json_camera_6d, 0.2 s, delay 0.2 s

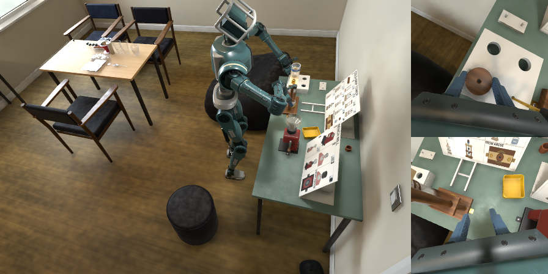R 580 -237 1782, 59 42 69, 23 73 -64, 45. L 739 -511 2169, 62 53 58, -6 77 -63, 57. Base. Camera 2224, -13 -64 -76
{"right": {"position": [0.580, -0.237, 1.782], "rotation": [0.774, -0.541, -0.329, 0.234, 0.728, -0.645], "gripper": 0.045}, "left": {"position": [0.739, -0.511, 2.169], "rotation": [0.782, -0.357, -0.510, -0.062, 0.770, -0.635], "gripper": 0.057}, "base": [0.000, 0.000, 0.000]}

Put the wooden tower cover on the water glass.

{"right": {"position": [0.580, -0.237, 1.782], "rotation": [0.774, -0.541, -0.329, 0.234, 0.728, -0.645], "gripper": 0.045}, "left": {"position": [0.737, -0.519, 2.159], "rotation": [0.783, -0.358, -0.509, -0.061, 0.770, -0.635], "gripper": 0.046}, "base": [0.000, 0.000, 0.000]}
